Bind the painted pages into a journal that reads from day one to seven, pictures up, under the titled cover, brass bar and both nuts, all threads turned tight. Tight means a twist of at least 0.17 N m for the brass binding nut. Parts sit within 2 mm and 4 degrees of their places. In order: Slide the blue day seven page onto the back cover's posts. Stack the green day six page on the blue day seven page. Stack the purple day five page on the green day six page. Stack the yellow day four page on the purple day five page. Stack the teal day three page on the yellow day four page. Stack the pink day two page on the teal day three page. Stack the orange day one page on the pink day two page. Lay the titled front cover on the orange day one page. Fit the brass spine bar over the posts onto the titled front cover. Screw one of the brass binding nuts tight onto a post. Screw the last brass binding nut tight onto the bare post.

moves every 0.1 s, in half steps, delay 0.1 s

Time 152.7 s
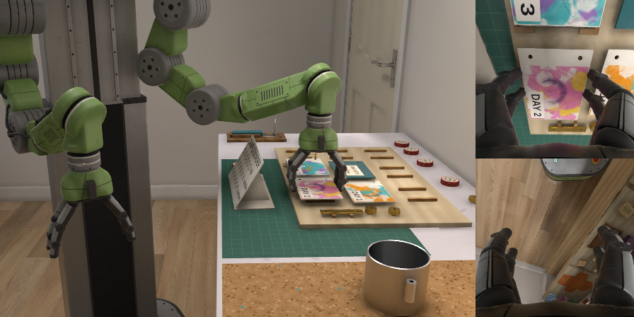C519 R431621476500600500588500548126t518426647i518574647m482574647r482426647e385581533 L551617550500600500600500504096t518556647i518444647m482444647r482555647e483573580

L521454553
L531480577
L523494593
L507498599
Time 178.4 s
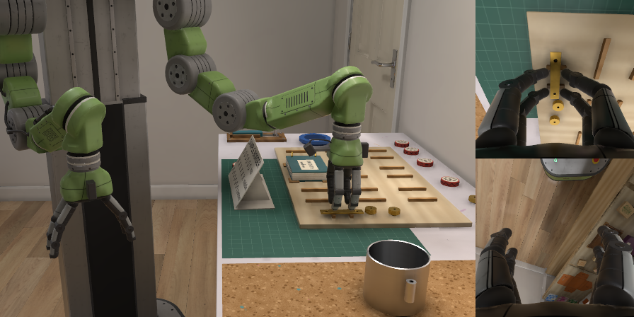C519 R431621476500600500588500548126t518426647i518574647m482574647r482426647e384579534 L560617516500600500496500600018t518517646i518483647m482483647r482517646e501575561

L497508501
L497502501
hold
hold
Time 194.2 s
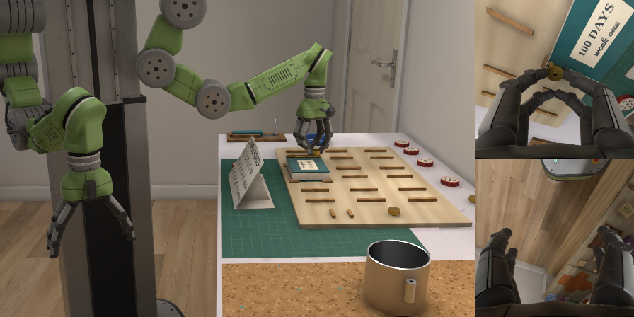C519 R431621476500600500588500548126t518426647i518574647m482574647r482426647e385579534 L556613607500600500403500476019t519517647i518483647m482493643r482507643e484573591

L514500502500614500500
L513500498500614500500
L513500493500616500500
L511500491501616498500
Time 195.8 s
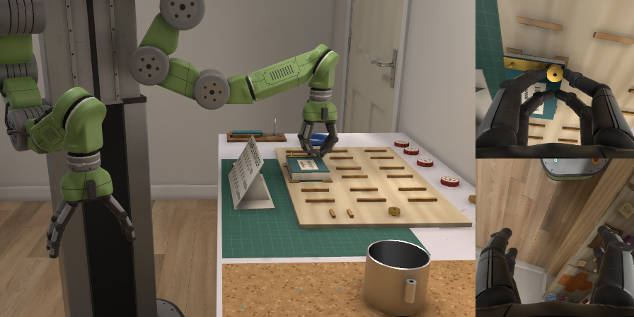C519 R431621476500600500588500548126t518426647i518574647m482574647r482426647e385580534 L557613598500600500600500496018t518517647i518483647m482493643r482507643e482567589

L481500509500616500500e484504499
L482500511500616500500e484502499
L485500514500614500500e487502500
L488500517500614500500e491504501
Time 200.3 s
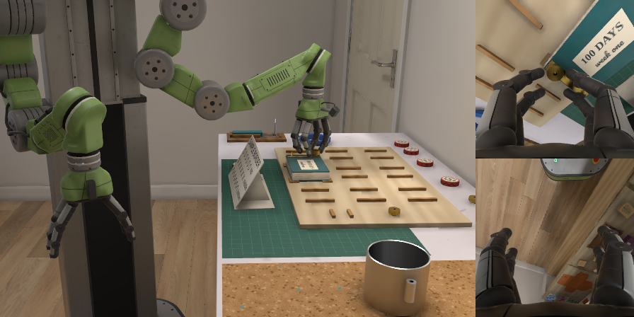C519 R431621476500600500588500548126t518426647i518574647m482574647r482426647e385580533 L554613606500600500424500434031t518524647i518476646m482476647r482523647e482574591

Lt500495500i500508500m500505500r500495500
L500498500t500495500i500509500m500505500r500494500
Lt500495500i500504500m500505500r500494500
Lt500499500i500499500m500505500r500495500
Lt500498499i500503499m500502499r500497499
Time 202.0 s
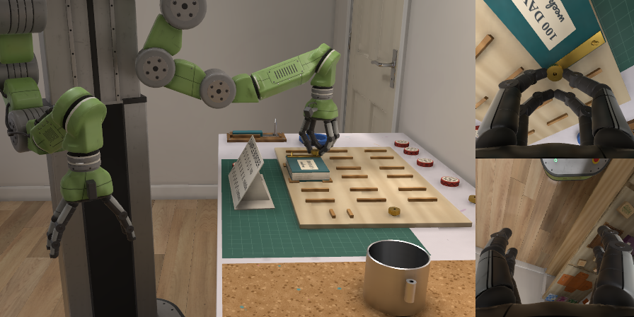C519 R431621476500600500588500548126t518426647i518574647m482574647r482426647e385580533 L560613606499600500426500567018t519517646i518483647m482493643r482506643e487566592

L503498484500618500500e503502497
L498498485500618500500e499504496
L494498486500618500500e495504496
L490498486500618500500e491502495
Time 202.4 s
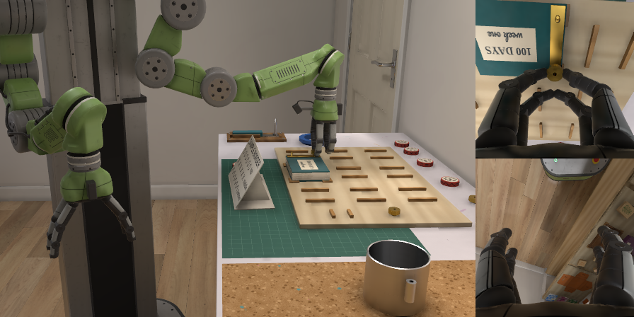C519 R431621476500600500588500548126t518426647i518574647m482574647r482426647e385580533 L562613602500600500505500600018t519517646i518483647m482493643r482506643e487566591

L487498488500618500500e489502496
L485500489500618500500e487506496
Re499494502 L481500492500618500500e484510497
L480498498500618500500e484506497
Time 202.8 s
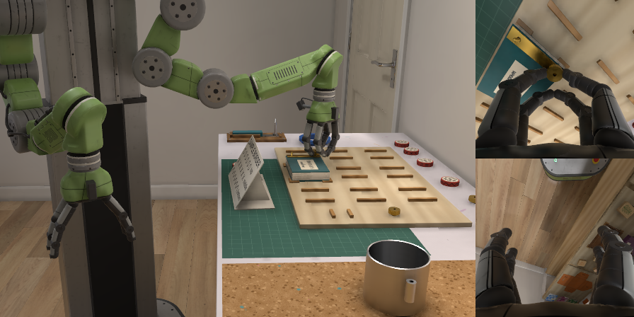C519 R431621476500600500588500548126t518426647i518574647m482574647r482426647e385581533 L560613598500600500580500560018t518517646i518483647m482493643r482506643e485566590

L479498502500618500500e482504498
L480500504500618500500e482504498
L481500509500616500500e484504499
L481498513500618500500e485504500
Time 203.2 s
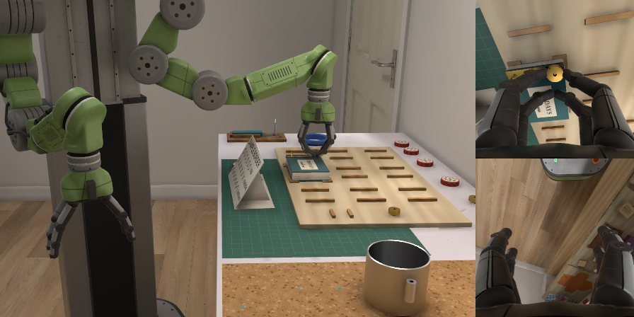C519 R431621476500600500588500548126t518426647i518574647m482574647r482426647e385580533 L556613598500600500594500466018t518517646i518483647m482493643r482506643e481568589

L485498516500618500500e489504501
L488498519500618500500e491500501
L492498520500618500500e493498502
L495500522500618500500e497498503
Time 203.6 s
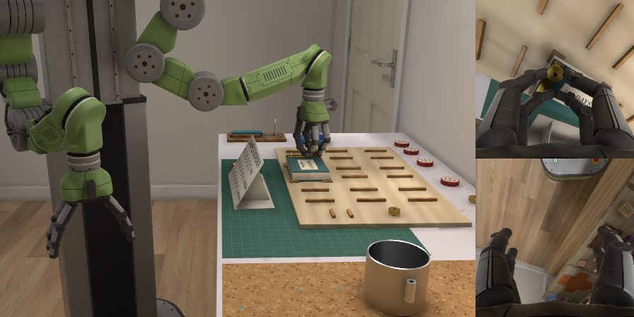C519 R431621476500600500588500548126t518426647i518574647m482574647r482426647e385580533 L553613600500600500544500410018t518517646i518484646m482493643r482506643e479568589

L500498521500610500500e501494503
Re500500500 L500498513500568500500e501492503
L500498506500524500500
hold
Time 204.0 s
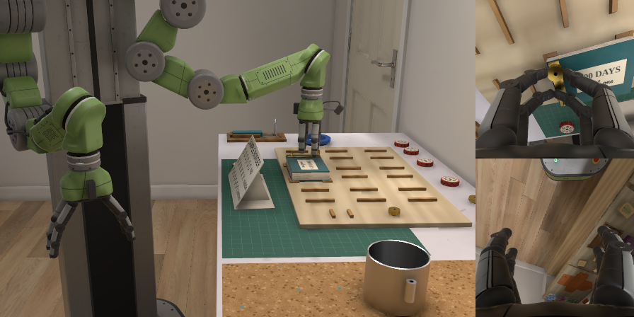C519 R431621476500600500588500548126t518426647i518574647m482574647r482426647e385580533 L553613604500600500472500404018t518518647i518484646m482493643r482506643e479567590

hold
L500498500501494498500t500492497i500512496m500503499r500497499
L498498499501482498500t500497499i500504499m500501500r500499500
L498498493500444500500t500501500i500499500m500499500r500501500
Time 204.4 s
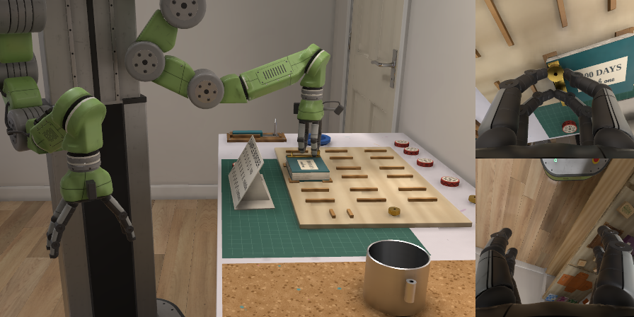C519 R431621476500600500588500548126t518426647i518574647m482574647r482426647e385580533 L553613604500600500475500403018t518518647i518484647m482493643r482506643e479567590

L498498487500408500500t500501500i500499500m500499500r500501500
L501498484500390500500t500501500i500498500m500498500r500502500
L505498485500386500500t500501500i500498500m500497500r500503500
L508498488500386500500t500504500i500495500m500492501r500508501
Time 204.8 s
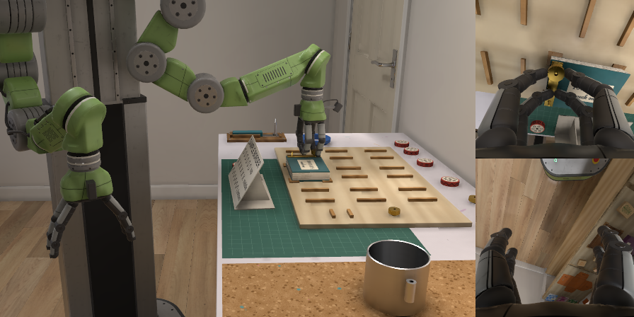C519 R431621476500600500588500548126t518426647i518574647m482574647r482426647e385580533 L553613601500600500541500409024t518521647i518481647m482491643r482508643e480571590

Re500502500 L510498488498388499500m500490502r500512502e511506499
L511498491498386499500t500502500m500490503r500511503e513502500
L513500493500386500500m500493503r500508502e515502500
L515498498500386500500m500495501r500505501e516500501
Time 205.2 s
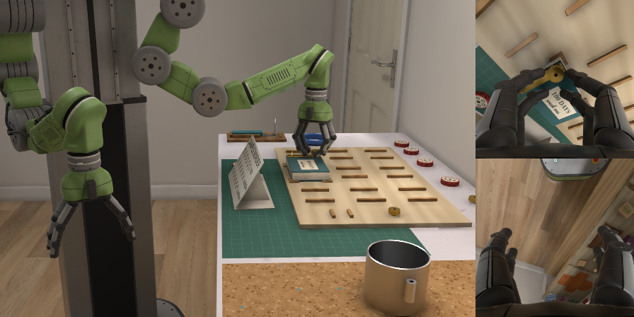C519 R431621476500600500588500548126t518426647i518574647m482574647r482426647e385580533 L556613598500600500595500470031t518524647i518477647m482481646r482519646e483572590

L516498503500386500500e518498502
L515498507500386500500m500498500e518498503
L514500509500388500500r500501500e516498503
L513498512500386500500e513498504
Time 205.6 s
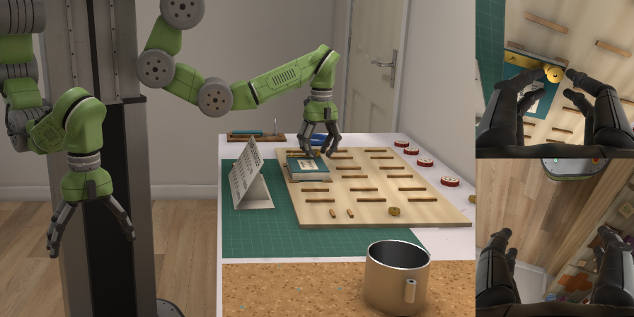C519 R431621476500600500588500548126t518426647i518574647m482574647r482426647e385580533 L559613598500600500591500542032t518524647i518477647m482477646r482523646e486572590

L508498515500386500500e511500504
L505498516500386500500e507502504
L503498518501388498500e505502504
L498498518501386498500e501500504
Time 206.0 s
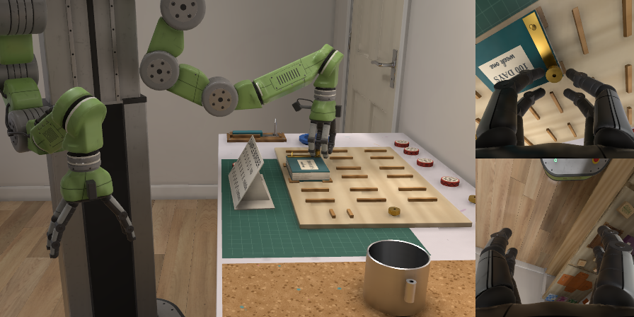C519 R431621476500600500588500548126t518426647i518574647m482574647r482426647e385580533 L561613601499600500529500596032t518524647i518477647m482477646r482523646e488572591

L495498517500386500500e499500504
L491498516500386500500e497500503
L487498515500388500500e493502502
L485498514500388500500e489500501
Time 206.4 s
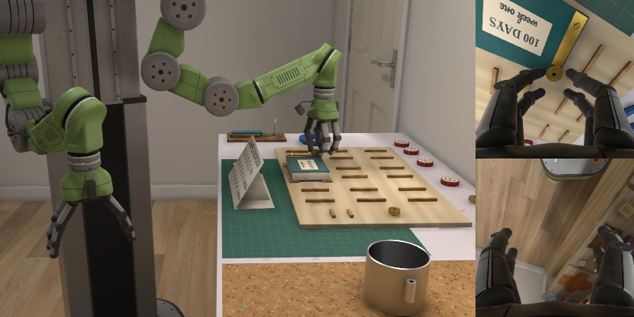C519 R431621476500600500588500548126t518426647i518574647m482574647r482426647e385580533 L561613605500600500439500579032t518524647i518477647m482477646r482523646e488572592

L484498510500388500500e487502500
L481500507500386500500e485502500
L480500502500386500500e482502497
L480498498500386500500e482500497
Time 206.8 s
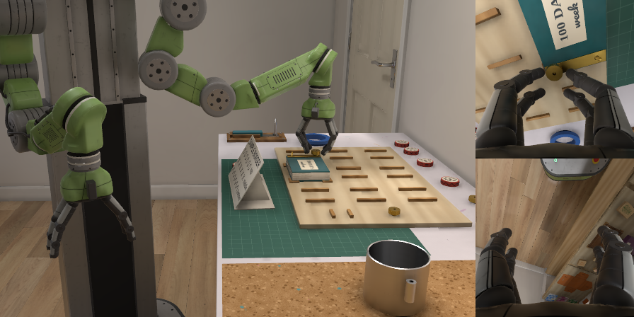C519 R431621476500600500588500548126t518426647i518574647m482574647r482426647e385580533 L557613607500600500400500507032t518524647i518477647m482477646r482523646e485572592

L482500497500394500500e486506498
L489500496500434500500
L494500498500476500500
hold
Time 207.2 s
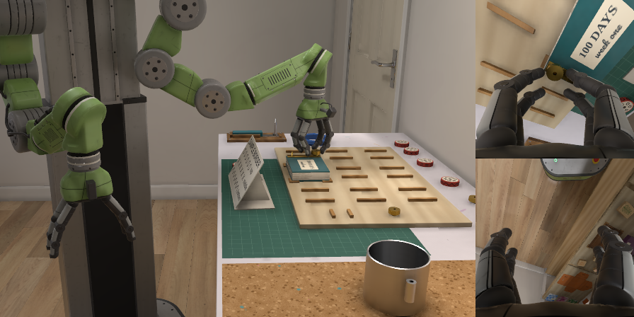C519 R431621476500600500588500548126t518426647i518574647m482574647r482426647e385580533 L555613606500600500414500448032t518524647i518477647m482477646r482523646e483574591

hold
Lt500496499i500504499m500502500r500498500
L499498502t500494499i500506499m500504500r500496500
Lt500494500i500505500m500504500r500496500
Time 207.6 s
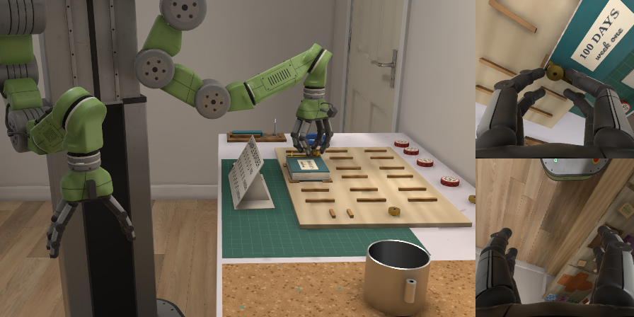C519 R431621476500600500588500548126t518426647i518574647m482574647r482426647e385580533 L555613606500600500415500448025t518521646i518480646m482478646r482522646e483574591

L500498500t500495500i500504500m500504500r500496500
Lt500501500i500504500m500504500r500496500
Li500501500m500504500r500496500
Lt500498499m500501500r500499500
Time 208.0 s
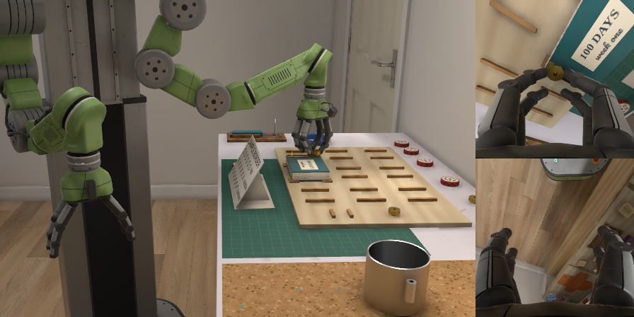C519 R431621476500600500588500548126t518426647i518574647m482574647r482426647e385580533 L555613606500600500415500448022t518520647i518482647m482483646r482517646e483573591

Lt500493498i500507497m500505498r500495498
Lt500489497i500513495m500510496r500490496
Lt500488496i500516494m500512495r500488495
L499498502500508500500
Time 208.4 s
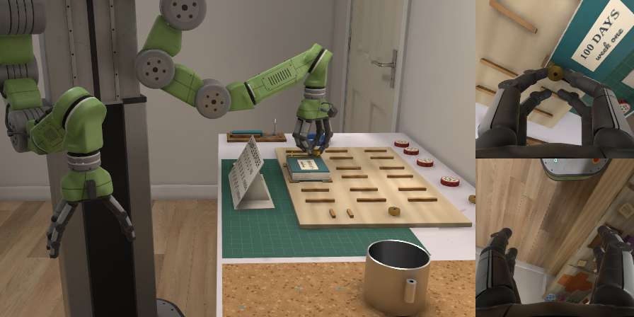C519 R431621476500600500588500548126t518426647i518574647m482574647r482426647e385580533 L555613606500600500415500448019t518518646i518483646m482490644r482510644e483574591

L505498504500548500500t500489496
L511498505500590500500
L515498505498610499500
L515498500498612499500
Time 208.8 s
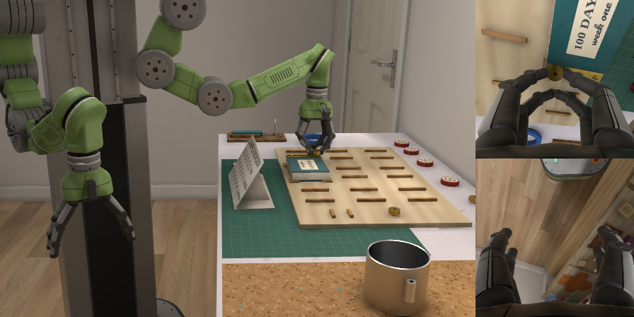C519 R431621476500600500588500548126t518426647i518574647m482574647r482426647e385580533 L557613607499600500400499501018t518517646i518483646m482493642r482507642e485571592

L514498496501614498500
Re500502500 L513498493501614498500e507474498
L512498489500616500500e507478498
Re500502500 L508498488500614500500e505488497
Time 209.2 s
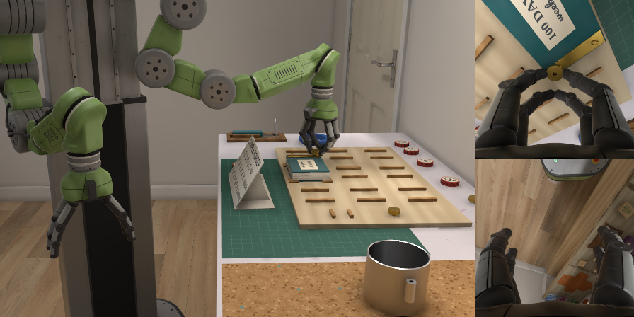C519 R431621476500600500588500548126t518426647i518574647m482574647r482426647e385581533 L561613605500600500435500576018t518517646i518483646m482493642r482507642e487566591

L504498487500614500500e503498497
L500498485500614500500e501500496
L497498484500614500500e497502495
L494498486500614500500e493504496
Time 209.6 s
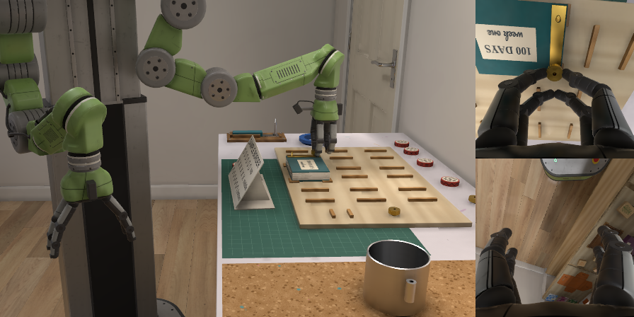C519 R431621476500600500588500548126t518426647i518574647m482574647r482426647e385581533 L562613602499600500503500600018t518517646i518482647m482493642r482507642e487566591

L490498486500614500500e491504495
L487498488500616500500e487502496
L484498491500616500500e485502495
L481498494500614500500e484506497
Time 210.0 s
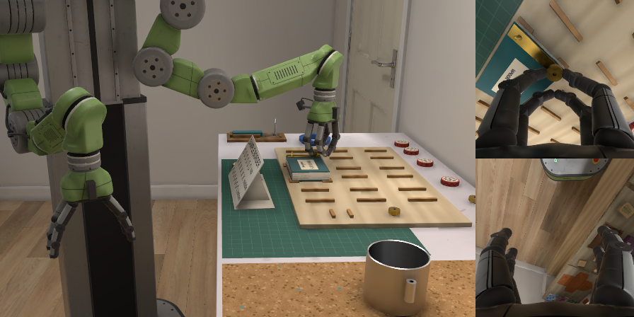C519 R431621476500600500588500548126t518426647i518574647m482574647r482426647e385581533 L560613598500600500584500555018t518517646i518482647m482493642r482507642e485566590

L480498498500614500500e484508497
L480498502500614500500e484504499
L479498506500614500500e484502499
L480498511500614500500e484504499
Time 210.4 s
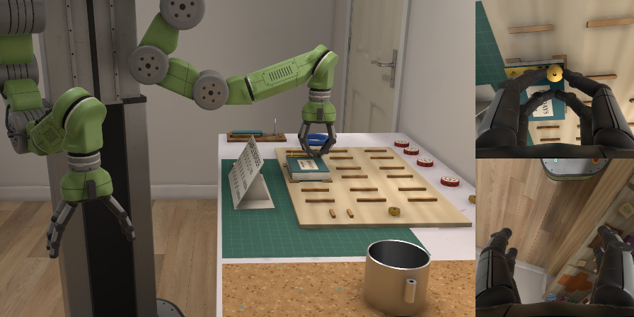C519 R431621476500600500588500548126t518426647i518574647m482574647r482426647e385581533 L556613598500600500596500473018t518517646i518483647m482493642r482507642e481567589

L483498514500614500500e487504500
L486498517500614500500e489502501
L488498517500614500500e491502501
L492498520501614498500e493498502
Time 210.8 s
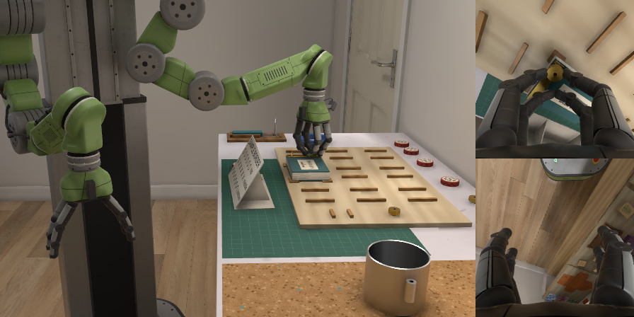C519 R431621476500600500588500548126t518426647i518574647m482574647r482426647e385581533 L553613600500600500544500410018t518517646i518483646m482493642r482507642e479568589

L495498522501614498500e497494503
L500498521500606500500e501494503
L502498513500566500500
L500498506500524500500
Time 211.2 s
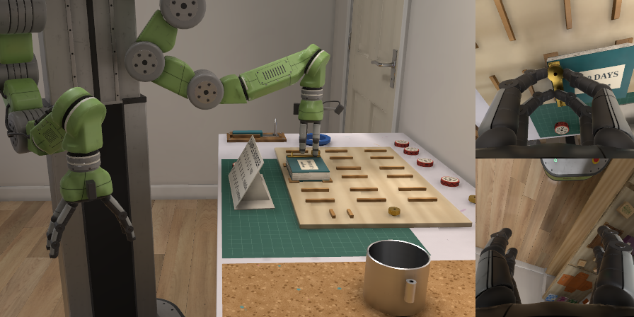C519 R431621476500600500588500548126t518426647i518574647m482574647r482426647e385581533 L553613603500600500475499403018t518518647i518484646m482493642r482507642e479567590

hold
hold
L499498502501494498500t500491497i500511496m500502499r500498499
L498498499501482498500t500497499i500504499m500501500r500499500
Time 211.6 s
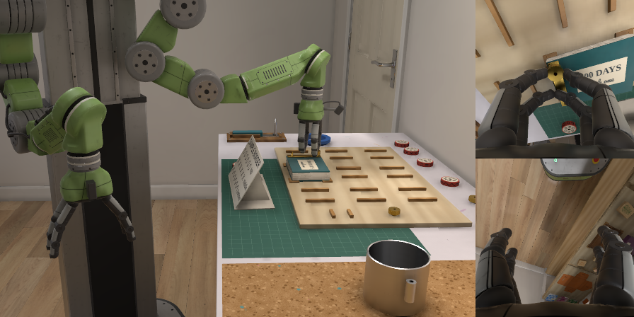C519 R431621476500600500588500548126t518426647i518574647m482574647r482426647e385581533 L553613604500600500474500403018t518518647i518484646m482493642r482507642e479567590

L498498493500444500500t500501500i500499500m500499500r500501500
L500498487500406500500t500501500i500499500
L503498484500388500500t500501500i500498500m500498500r500502500
L505498485500384500500t500501500i500497500m500497500r500503500
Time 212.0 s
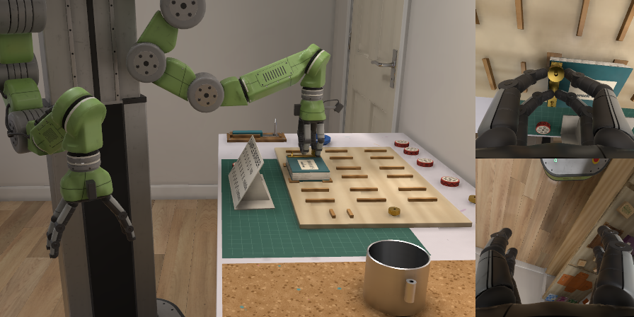C519 R431621476500600500588500548126t518426647i518574647m482574647r482426647e385581533 L553613601500600500532500405023t518521647i518482647m482492642r482508642e479570590

Re497492501 L507498485500384500500t500504499i500495499m500492501r500508501
L510498488500384500500i500496500m500489503r500511503
L513498492498384499500t500502500i500497500m500490503r500510503
L516498497498384499500m500492502r500508502
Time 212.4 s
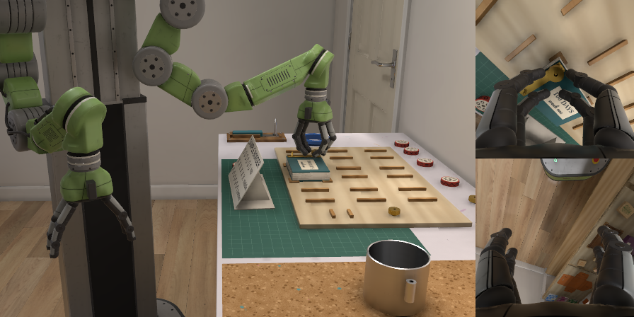C519 R431621476500600500588500548126t518426647i518574647m482574647r482426647e385580533 L555613599500600501589500453031t518524646i518478646m482483644r482517644e482573590

L515498498500386500500m500495501r500505501
L516498503500386500500m500497501r500503501
L515500507500384500500
L513498510500384500500
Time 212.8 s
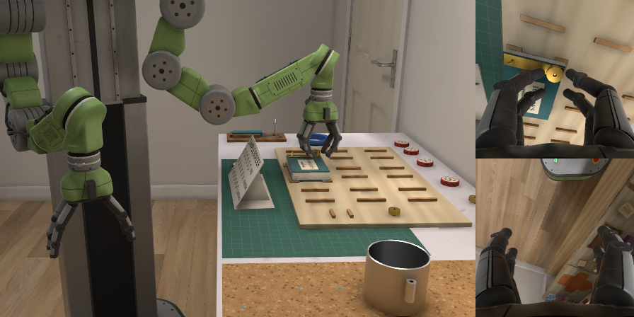C519 R431621476500600500588500548126t518426647i518574647m482574647r482426647e385580533 L559613598500600500593500537031t518524647i518477646m482477646r482523646e487577590

L511498512500386500500
L508498515498386499500
L503498518498384499500
L500498519500384500500
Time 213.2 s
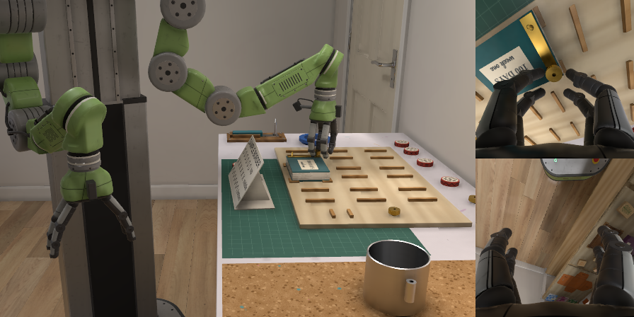C519 R431621476500600500588500548126t518426647i518574647m482574647r482426647e385580533 L562613602500600500523500597031t518524647i518477646m482477646r482523646e491578591

L497498518500386500500
L495498517500386500500
L491498516500384500500
L487498515500384500500
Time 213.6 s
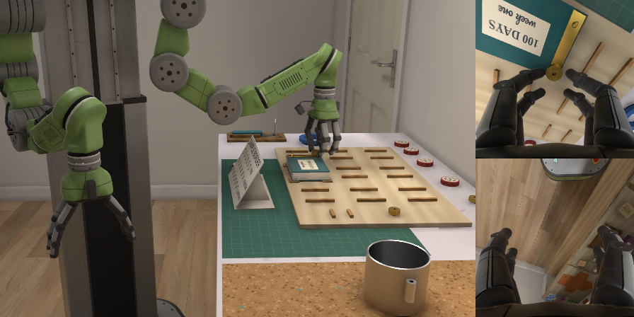C519 R431621476500600500588500548126t518426647i518574647m482574647r482426647e385580533 L561613605500600500450500587031t518524647i518477646m482477646r482523646e491578592

L484498512500384500500
L481498509500386500500
L479500506500386500500
L480500502500384500500
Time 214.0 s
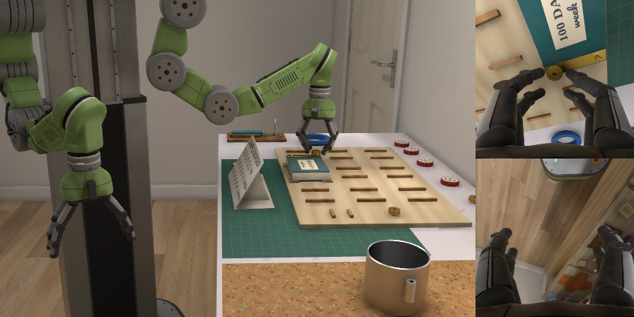C519 R431621476500600500588500548126t518426647i518574647m482574647r482426647e385580533 L558613607500600500402500519031t518524647i518477646m482477646r482523646e488578592

L482500498500384500500
L483498495500394500500
L489500495500432500500
hold
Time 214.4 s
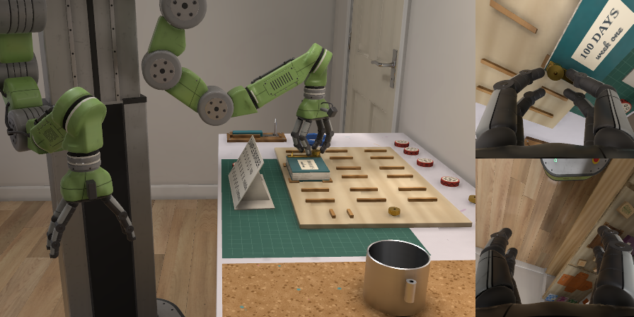C519 R431621476500600500588500548126t518426647i518574647m482574647r482426647e385580533 L555613606500600500419500441031t518524647i518477646m482477646r482523646e484578591

hold
L497498501
L497498501500500500500
hold
Lt500497500i500503500m500502500r500498500
Lt500494500i500505500m500504500r500495500
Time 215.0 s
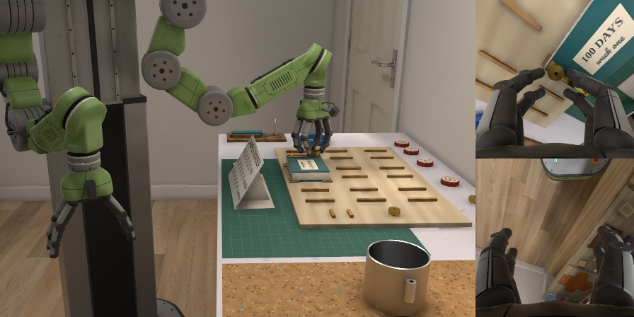C519 R431621476500600500588500548126t518426647i518574647m482574647r482426647e385580533 L555613606500600500421500439030t518523647i518477646m482477646r482523646e484578591

L496498499m500504500
Lt500494500i500505500m500504500r500495500
Lt500500499i500505500m500504500r500495500
Li500500499m500504500
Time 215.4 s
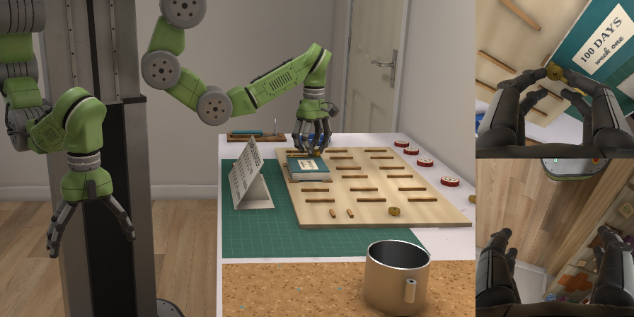C519 R431621476500600500588500548126t518426647i518574647m482574647r482426647e385580533 L554613606500600500420500439021t518518647i518482647m482482646r482517646e484578591

Lt500496499i500503499m500501500r500499500
Lt500492498i500509497m500506498r500494498
Lt500488496i500514495m500511495r500489495
Lt500488496i500516494m500512495r500488495
L499498502500508500500i500516494e500492500
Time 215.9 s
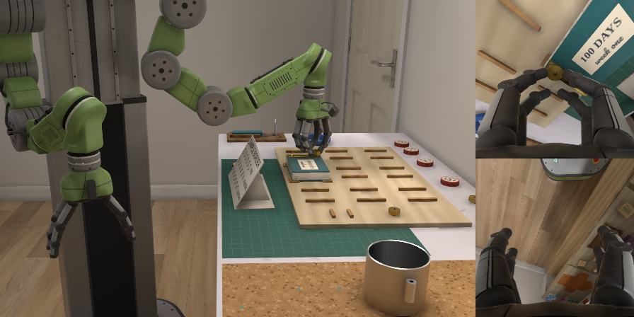C519 R431621476500600500588500548126t518426647i518574647m482574647r482426647e385580533 L554613606500600500420500439019t518517646i518482646m482489644r482510644e484578591

L505498506500548500500
L512500508500590500500
L515498505500610500500
L516498501500614500500
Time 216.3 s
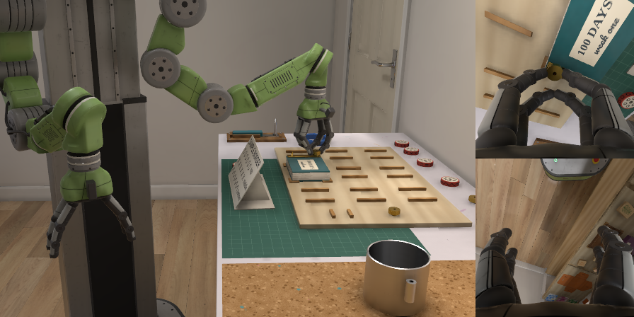C519 R431621476500600500588500548126t518426647i518574647m482574647r482426647e385580533 L556613607500600500402500480018t518517647i518483646m482493642r482506643e486575592

L515500498500614500500
L514498494498614499500
L511498491499614497500
L508498488501614498500
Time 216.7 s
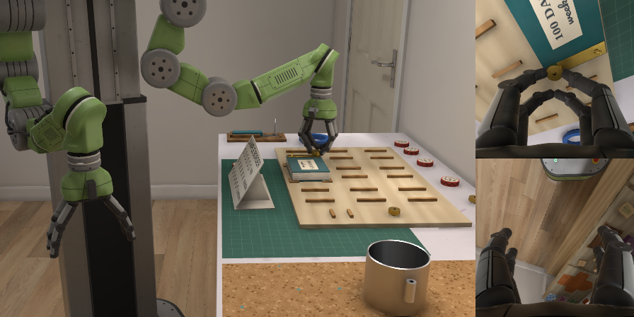C519 R431621476500600500588500548126t518426647i518574647m482574647r482426647e385580534 L560613606499600500414499552018t518516647i518482646m482493642r482506643e488572592

L507498485501614498500
L503500484500614500500
L499498483500614500500
L495498484500614500500
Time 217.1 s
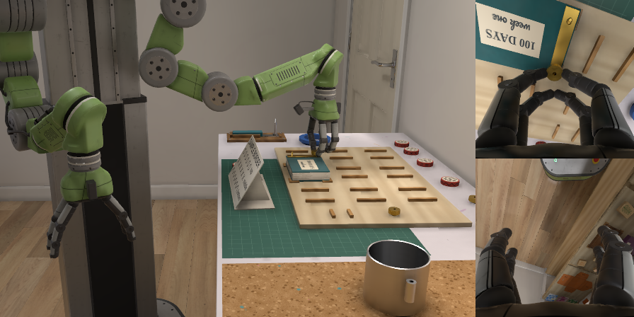C519 R431621476500600500588500548126t518426647i518574647m482574647r482426647e385580534 L562613603500600500493500600018t518516647i518482646m482493642r482506643e488567591

L490500484500614500500
L488498486500614500500e487498496
L483498488500614500500e487506496
L481500492500614500500e484508497
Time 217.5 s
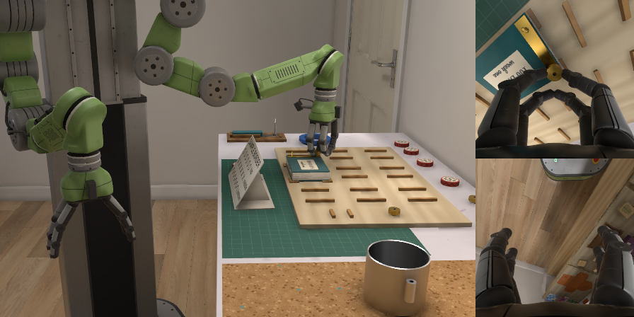C519 R431621476500600500588500548126t518426647i518574647m482574647r482426647e385580534 L561613599500600500570500571018t518516647i518482646m482493642r482506643e485566590

L480500496500614500500e482504497
L479498500500612500500e482504498
L478498504500614500500e484504499
L479500508500614500500e484502499
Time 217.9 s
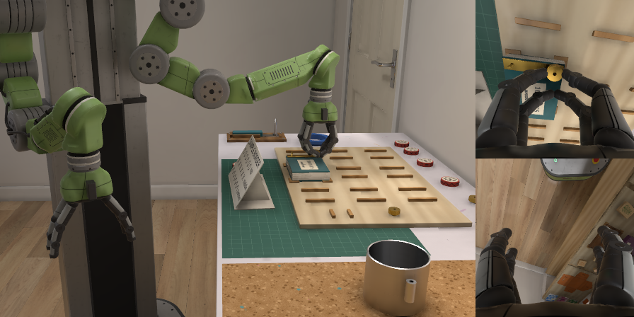C519 R431621476500600500588500548126t518426647i518574647m482574647r482426647e385580533 L557613597500600500600500494018t518516647i518483646m482493642r482506643e482567589

L482500511500614500500e485502500
L483498516500614500500e489504501
L486498519500614500500e491504501
L490500520500614500500e495502503
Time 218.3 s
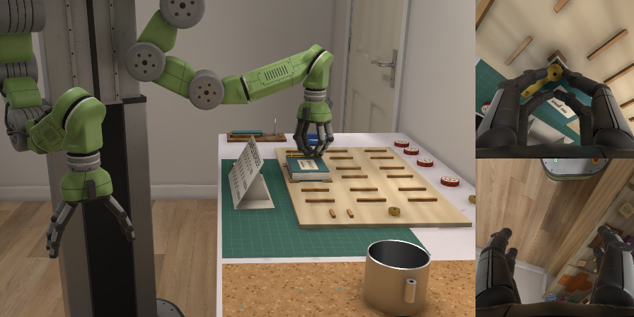C519 R431621476500600500588500548126t518426647i518574647m482574647r482426647e385580533 L553613599500600500561500421018t518517647i518483646m482493642r482506643e479567589

L493500521502612501500e497496501
L498498520502606501500e501498503
L500498515500568500500
hold
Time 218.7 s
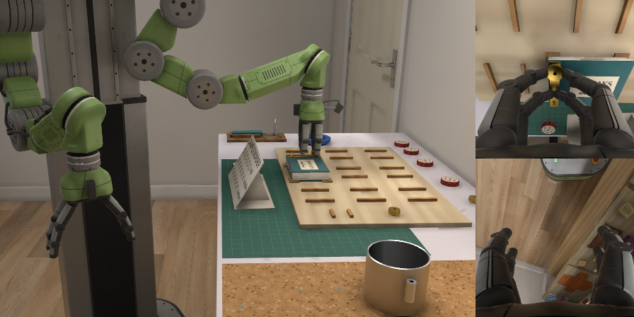C519 R431621476500600500588500548126t518426647i518574647m482574647r482426647e385580533 L552613603500600500487500401018t518517647i518483646m482493642r482506643e479567590

hold
hold
L499500502501492498500t500494498i500508498m500502500r500498500
L500500500501480498500t500501500i500501500m500501500r500499500
